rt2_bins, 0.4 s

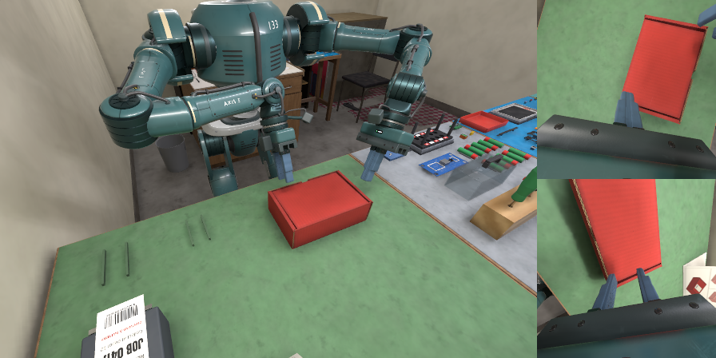R 397 -36 930, 46 1 -89, 89 -1 46, 36. L 508 132 952, 22 -42 -88, -98 -6 -21, 0. Base. Camera 823 -278 1330, -70 32 -64, 42 91 -1

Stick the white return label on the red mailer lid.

0 149 51 124 127 90 129 173 128 128 128 128 128 128 255 128 128 128
